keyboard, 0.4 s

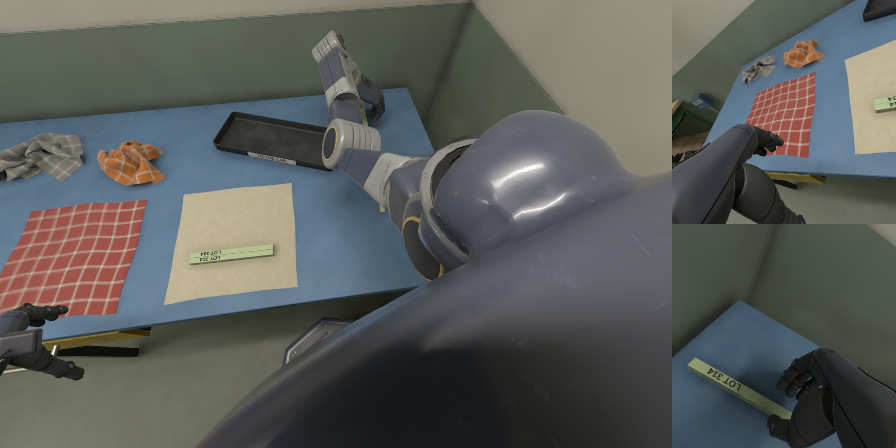R 96 553 704, -1 99 13, 100 0 8, 30, tips 15 24 124, 21 69 125, 4 69 125, -12 70 121, -28 72 109. L -438 453 24, 0 100 0, 64 0 -77, 96, tips 15 12 123, 21 -106 124, 4 -106 125, -13 -107 122, -28 -104 102. Base. Head -40 62. Camera 1452, 0 88 47, 100 0 0

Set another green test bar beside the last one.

R> f7 w2
